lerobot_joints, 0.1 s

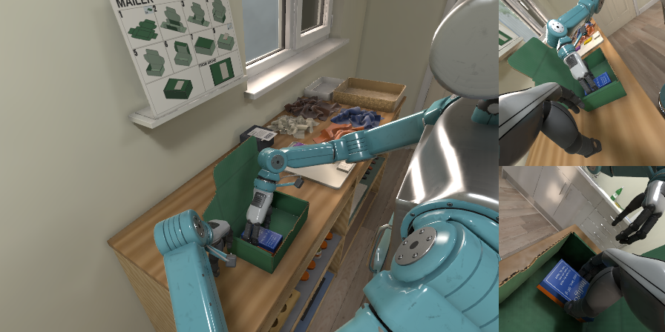R joints 56 12 -61 82 70 -69 -39, 455 41 43, 0 0 -100, -4 100 0, 52, tips 15 13 125, 21 80 126, 4 81 125. L joints 37 45 -24 111 76 -83 -30, 449 211 130, -1 0 -100, -37 93 0, 65, tips 15 -6 124, 21 -87 126, 4 -87 126. Torso joints 305. Base. Camera 130 499 686, 49 -65 -58, -82 -57 -6
{"right_j1.pos": 56.1, "right_j2.pos": 12.4, "right_j3.pos": -61.4, "right_j4.pos": 82.0, "right_j5.pos": 70.0, "right_j6.pos": -68.7, "right_j7.pos": -39.3, "right_grip.pos": 55, "right_thumb_x.pos": 15.2, "right_thumb_y.pos": 12.7, "right_thumb_z.pos": 124.7, "right_index_x.pos": 21.1, "right_index_y.pos": 79.7, "right_index_z.pos": 125.7, "right_middle_x.pos": 3.7, "right_middle_y.pos": 80.5, "right_middle_z.pos": 125.4, "left_j1.pos": 37.3, "left_j2.pos": 44.8, "left_j3.pos": -24.4, "left_j4.pos": 111.1, "left_j5.pos": 76.1, "left_j6.pos": -82.6, "left_j7.pos": -29.8, "left_grip.pos": 68, "left_thumb_x.pos": 14.8, "left_thumb_y.pos": -6.4, "left_thumb_z.pos": 124.1, "left_index_x.pos": 21.2, "left_index_y.pos": -87.0, "left_index_z.pos": 125.6, "left_middle_x.pos": 4.1, "left_middle_y.pos": -86.7, "left_middle_z.pos": 125.7, "t1.pos": 305.4, "forward.pos": 0.0, "left.pos": 0.0, "turn_left.pos": 0.0}

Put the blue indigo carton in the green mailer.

{"right_j1.pos": 56.0, "right_j2.pos": 12.5, "right_j3.pos": -61.3, "right_j4.pos": 82.1, "right_j5.pos": 70.0, "right_j6.pos": -68.6, "right_j7.pos": -39.3, "right_grip.pos": 39, "right_thumb_x.pos": 16.2, "right_thumb_y.pos": 31.6, "right_thumb_z.pos": 122.5, "right_index_x.pos": 20.4, "right_index_y.pos": 68.5, "right_index_z.pos": 124.2, "right_middle_x.pos": 3.9, "right_middle_y.pos": 74.3, "right_middle_z.pos": 124.3, "left_j1.pos": 37.3, "left_j2.pos": 44.8, "left_j3.pos": -24.4, "left_j4.pos": 111.1, "left_j5.pos": 76.2, "left_j6.pos": -82.6, "left_j7.pos": -29.8, "left_grip.pos": 68, "left_thumb_x.pos": 14.9, "left_thumb_y.pos": -6.5, "left_thumb_z.pos": 124.1, "left_index_x.pos": 21.2, "left_index_y.pos": -86.9, "left_index_z.pos": 125.6, "left_middle_x.pos": 4.1, "left_middle_y.pos": -86.2, "left_middle_z.pos": 125.4, "t1.pos": 305.3, "forward.pos": -0.1, "left.pos": 0.0, "turn_left.pos": 0.0}
